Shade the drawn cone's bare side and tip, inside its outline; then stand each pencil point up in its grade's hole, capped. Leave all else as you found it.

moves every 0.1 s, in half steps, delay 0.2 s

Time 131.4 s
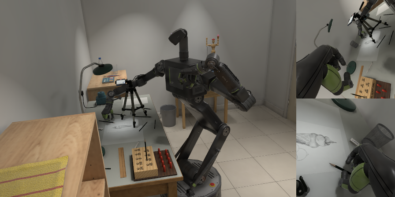C521 R405708691513598488457495410009t517529606i518564607m506544574r490540566l478539560e471644754 L540604566460592504567531433010t518471606i518436608m507456574r490460566l479461560e618625546

R500510500502500501500
R502508501
R502508501
R502510501
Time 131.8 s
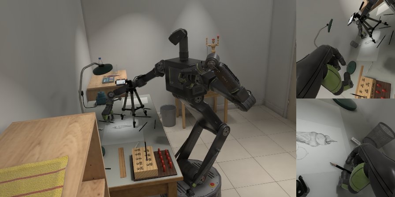C521 R405711691512599489457495410009t517529606i518564607m506544574r490540566l478539560e471645753 L540604566460592504567531433010t518471606i518436608m507456574r490460566l479461560e618625546

R500508500
R500508500
R500508500
hold
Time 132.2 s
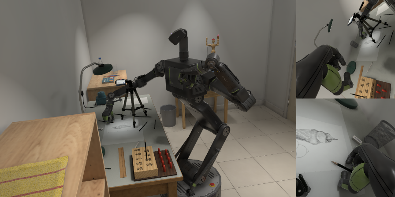C521 R405713691513599489457495410009t517529606i518564607m506544574r490540566l478539560e471646752 L540604566460592504567531433010t518471606i518436608m507456574r490460566l479461560e618625546

R500498500
hold
hold
R502498501
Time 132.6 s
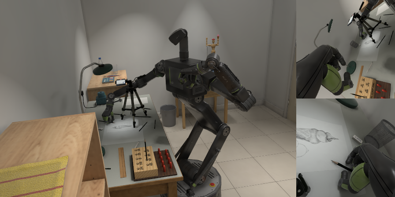C521 R405713691512599489457495410009t517529606i518564607m506544574r490540566l478539560e471646752 L540604566460592504567532433010t518471606i518436608m507456574r490460566l479461560e618625546

hold
hold
Rt500505500i500496500
hold
Ri500495500
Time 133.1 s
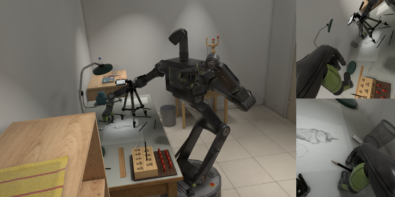C521 R405713691513599489457495410010t517529606i518564607m506544574r490540566l478539560e471646752 L540604566460592504567531433010t518471606i518436608m507456574r490460566l479461560e618625546

Ri500495500
Rt500501500i500495500
Rt500497500i500495500
Ri501495500
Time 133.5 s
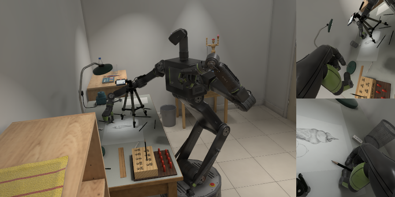C521 R405713691513599489457495410001t517534606i518558608m506543574r490540566l478539560e471646752 L540604566460592504567531433010t518471606i518436608m507456574r490460566l479461560e618625546

Ri501495500
Ri501495499
Ri500495499
Rt500501500i500499500
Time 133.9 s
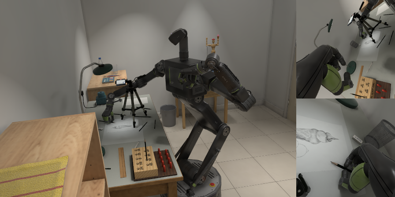C521 R405713691513599489457495410001t517532606i519553608m506543574r490540566l478539560e471646752 L540604566460592504567531433010t518471606i518436608m507456574r490460566l479461560e618625546

R500500500t500504499i500498499m500500499r500500499l501500499
Rt501507498i501496497m500500497r500500497l501500497
Ri501495497
Rt501506498i502493496m500500497r500500497
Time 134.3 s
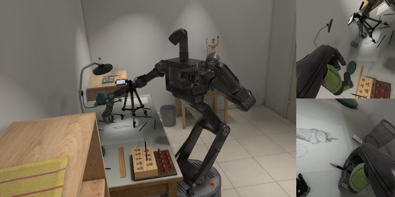C521 R405713691513599489457495410000t517533606i519550608m506543574r490540566l479539559e471646752 L540604566460592504567531433010t518471606i518436608m507456574r490460566l479461560e618625546

Rt500506497m500500497r500500497l500500498
Rm500500497l500500498
R500498500t501508496i502491493m500500497r500500497l500501498
R500492500t501509496i502490493m500500497r500500497l500501498
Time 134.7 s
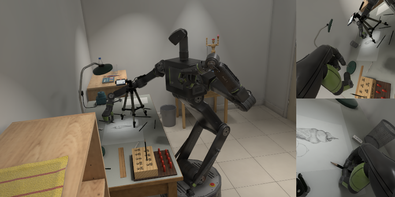C521 R405713691512599489457495410000t518535606i519550608m506544570r490540562l479540556e471646752 L540604566460592504567531433010t518471606i518436608m507456574r490460566l479461560e618625546

R500484500m500500497r500501498l500501498
R502480501t501510495i502489492r500501498l500501498
R505470507498500499500m500501498
R512454521495500497500t501511494i502488491r500501499
